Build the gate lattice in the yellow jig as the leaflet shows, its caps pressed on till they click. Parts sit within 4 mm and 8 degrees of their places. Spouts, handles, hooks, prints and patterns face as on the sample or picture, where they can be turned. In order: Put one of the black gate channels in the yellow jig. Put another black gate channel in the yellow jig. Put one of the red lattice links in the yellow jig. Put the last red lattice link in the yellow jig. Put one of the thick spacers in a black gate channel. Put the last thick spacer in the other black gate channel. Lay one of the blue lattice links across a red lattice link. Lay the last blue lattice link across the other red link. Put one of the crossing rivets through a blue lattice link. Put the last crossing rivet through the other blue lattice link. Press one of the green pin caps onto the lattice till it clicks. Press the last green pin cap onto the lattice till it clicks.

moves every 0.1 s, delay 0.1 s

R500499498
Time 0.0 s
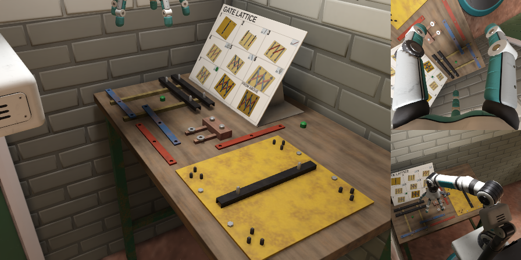C531 R471548467500600500443500582158t500410647i585472647m553573647r447573647l415472647e424433392

B504496500
B512486500
B522475500
B528469500
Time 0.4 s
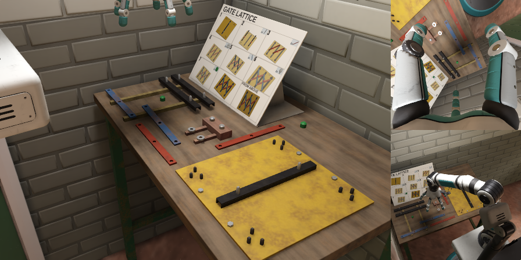C531 R475548466501600500443501582158t500410647i585472647m553573647r447573647l415472647e427433392

B526471500
R500500501 B518481500
hold
hold
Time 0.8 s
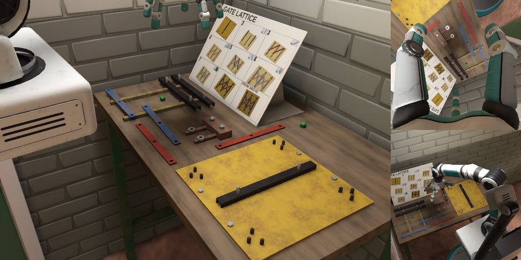C531 R492549462499600500444500583158t500410647i585472647m553573647r447573647l415472647e443433388

hold
hold
hold
hold
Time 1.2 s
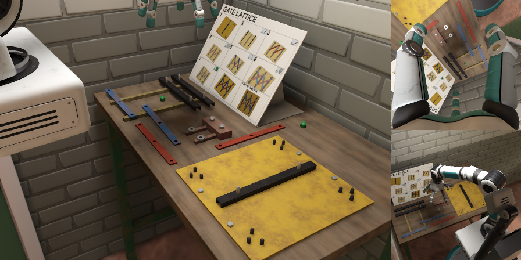C531 R489548462500600500443500582158t500410647i585472647m553573647r447573647l415472647e442433388

hold
hold
hold
Ri503499499l497499499
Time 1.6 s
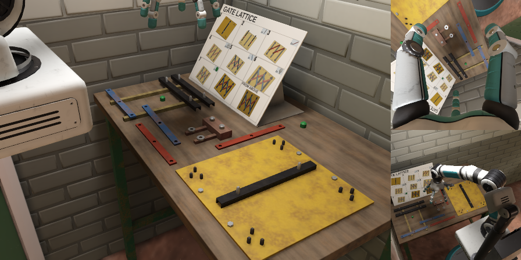C531 R489548462500600500443500582158t500410647i585472647m553573647r447573647l415472647e442433388

Ri512496494l488496494
Ri519494489l481494489
Ri516495491l484495491
Ri513496491l487496491
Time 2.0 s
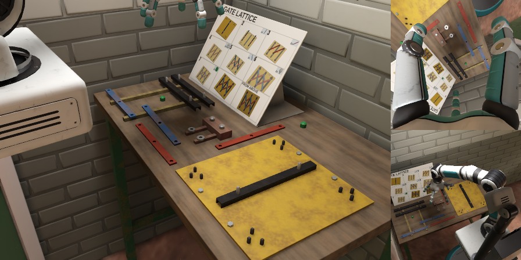C531 R489548462500600500443500582158t500410647i598468640m553573647r447573647l402468640e442433388

Ri512496491l488496491
hold
hold
R501506505500492500500t500501500m499499500r501499500
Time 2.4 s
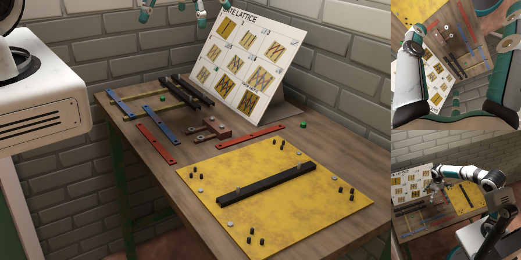C531 R489548462500600500443500582158t500410647i611464631m553573647r447573647l389464631e442433388

R501514512500484500500t500504500m497496500r503496500
R501522520500481500500t500508500m496494500r504494500
R502525524501481500500t500510500m494492500r506492500
R502528525501481500500t500510500m494492500r506492500
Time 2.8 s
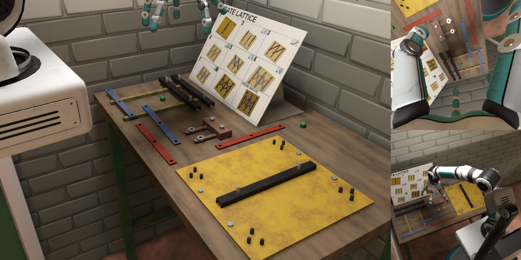C531 R490556469500600499426500568152t500416647i612463629m549568647r451568647l388463629e445436395

R502528525501481500500t500508500m494491500r506491500
R502527525500481500500t500507500m494491500r506491500
R502527526500481500500t500505500m494491500r506491500
R501527526501482500500t500506500m493491500r506491500
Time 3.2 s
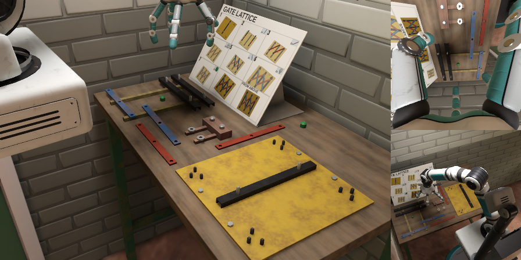C531 R491570483500600499408500540125t500427647i612463629m541556647r459556647l388463629e452446411

R501527525501482500500t500506500m493491500r507491500
R502527525501481500500t500507500m493491500r507491500
R502528526501481500500t500508500m493491500r507491500
R502528526501481500500t500509500m493491500r507491500
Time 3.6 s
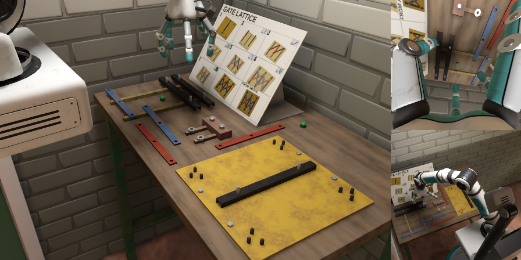C531 R492581493499600499401500516105t500434647i612463629m534547647r466547647l388463629e455454419

R502527525501481500500t500509500m493491500r507491500
R502527525501482500500t500508500m493490500r507490500
R502527525501482500500t500508500m493490500r507490500
R502528525501481500500t500509500m493490500r507490500
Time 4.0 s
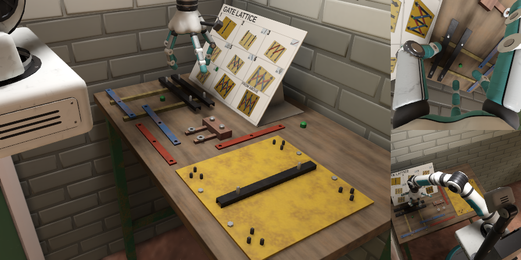C531 R493595506499600499401499484078t500446647i612463629m525535647r475535647l388463629e459470432

R501528525501481500500t500511500m493490500r507490500
R501528524501481500500t500511500m493490500r507490500
R502529522501482499500t500512499
R502528516501487499500t500511499m496495499r504495499
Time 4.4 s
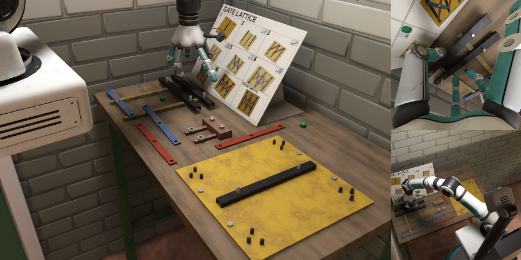C531 R493606516499600499408499460054t500457647i612463629m518525647r482525647l388463629e460482439

R500524509501492500500t500512499m497496499r503496499
R500513504501496500500t500511500
R500504500t500501500
Rt500504498i497501502m496494498r504494498l503501502
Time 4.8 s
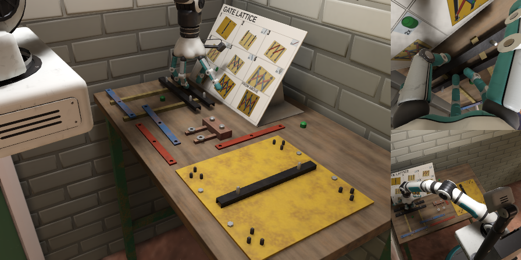C531 R494615520499600499413499450038t500471646i612463629m515521646r485521646l388463629e461494443

Rt500501500i501500500m500500501r500500501l499500500
Rt500503501m501501501r500501501
Rt500502501
R499497498t500499500m500500499r500500499
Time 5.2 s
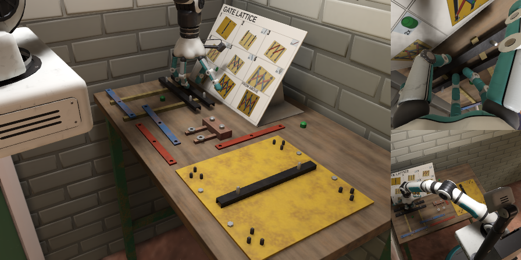C531 R494615520500600499413499450035t500472647i613463629m514520647r486520647l387463629e461494443

Rt500503500m500501500r499500500
Rt500502500
Rm501501500
hold
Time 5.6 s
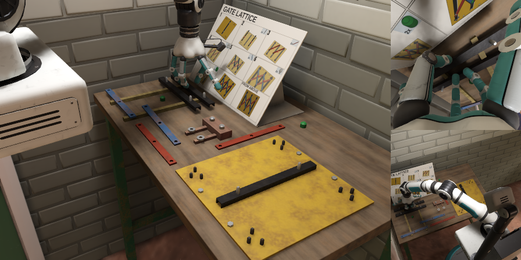C531 R494615520500600499413499450034t500475646i613463629m515521646r485520647l387463629e461493443

R500498499
R500502498
R501508498501500499500
R501511498502500499500
R500509499
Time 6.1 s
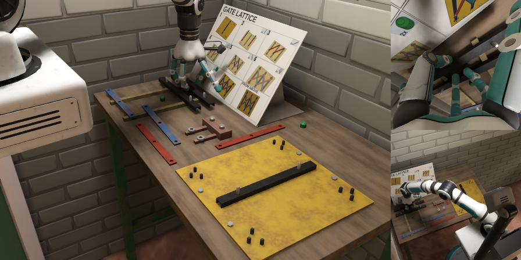C531 R494617520500600500413500450035t500475646i613463629m515521646r485520647l387463629e461494443

R499506499
hold
hold
R500498498
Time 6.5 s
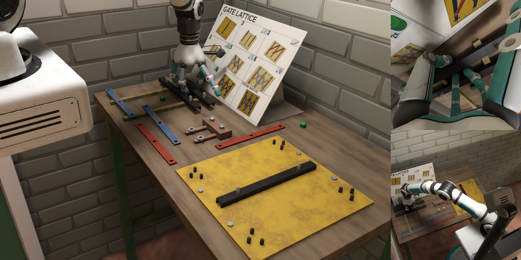C531 R494620520500600501413501450035t500475646i613463629m515521646r485520647l387463629e461496443

hold
Rt500503500m498498500r503497500
R500499499t500504500m498497500r503496500
Rt500504500m498497500r504496500
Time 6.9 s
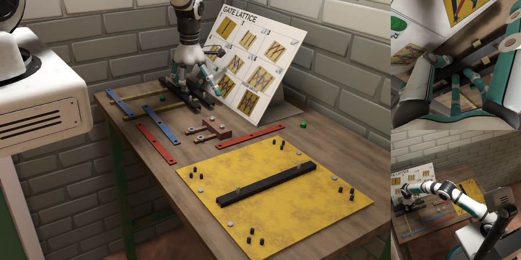C531 R494620520500600501413501450032t500476646i613463629m514520646r486519647l387463629e461496443

Rt500504500m498496500r504496499
Rt500504500m497497500r503496499
Rt500504500m497497500r503496500
Rt500501500m497496500r499500500
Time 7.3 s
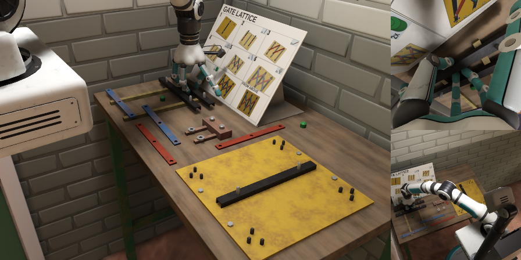C531 R494620520500600501413501450022t500481647i613463629m511516646r490515647l387463629e461496443

Rt500499500r499500500
Rm499498500
Rt500509496i498501502m497495497r505492497l502501502
Rt500517491i495502505m493489492r510487492l506502505
Rt500522487i494502505m489485488r512483488
R500495499i494502505m490485489l506502505
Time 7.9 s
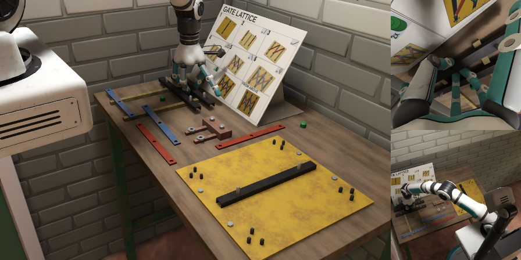C531 R494620520500600501413501450017t500482646i611464631m509514646r492513646l390465632e461496443

R500488498i494502505m492486491r508484490l506502505
R501480493500502500500i494502505l506502505
R504474484500506500500i494502504m494486492l506502504
R509475474500511500500i494502504r507484490l506502504
